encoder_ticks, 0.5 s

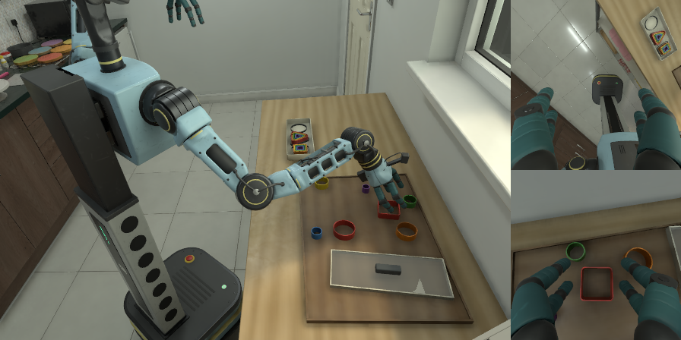R joints 3 44 24 84 19 -78 128, 439 -667 72, 27 -47 -84, -87 -50 0, 68, tips 19 -42 131, 19 42 131, -19 43 131, -19 -43 131. L joints 155 26 -129 80 -36 101 -52, 437 167 477, 0 0 -100, 0 -100 0, 112, tips 19 66 131, 19 -66 131, -19 -66 131, -19 66 131. Torso joints 685. Base. Camera -335 -932 775, 54 59 -60, 68 -73 -10
2085,2544,2319,3001,2264,1159,3501,68,19,-42,131,19,42,131,-19,43,131,-19,-43,131,3813,2347,582,2954,1636,3198,1460,112,19,66,131,19,-66,131,-19,-66,131,-19,66,131,685,0,0,2048

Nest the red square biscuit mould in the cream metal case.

2086,2540,2315,2992,2253,1169,3508,68,19,-42,131,19,42,131,-19,42,131,-19,-42,131,3812,2346,582,2954,1636,3199,1460,112,19,66,131,19,-66,131,-19,-66,131,-19,66,131,685,0,0,2048
